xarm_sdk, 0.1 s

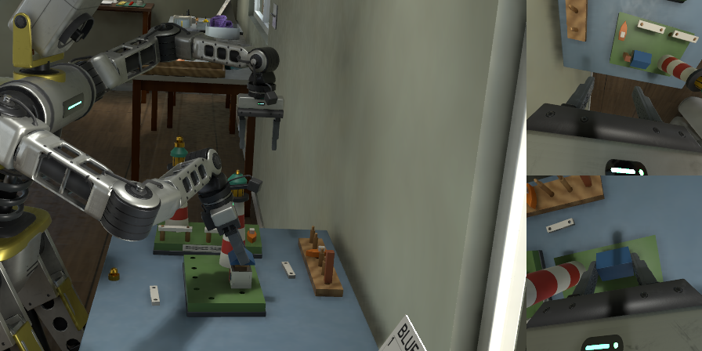R 472 9 100, 41 11 -91, 25 -97 0, 57. L 450 369 247, 0 0 -100, -98 -17 0, 68. Base. Camera 680 -1564 728, -10 96 -28, 99 13 6
right.set_servo_cartesian([471.7, 9.4, 100.3, 179.9, -25.2, 14.6])
right.set_gripper_position(439)
left.set_servo_cartesian([449.9, 369.5, 247.0, -180.0, 0.0, -80.0])
left.set_gripper_position(526)
base.move(0.0, 0.0, 0.0)

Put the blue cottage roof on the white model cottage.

right.set_servo_cartesian([470.9, 9.8, 93.3, 180.3, -24.8, 14.4])
right.set_gripper_position(363)
left.set_servo_cartesian([449.9, 369.2, 247.2, -180.0, 0.0, -80.0])
base.move(0.0, 0.1, 0.0)
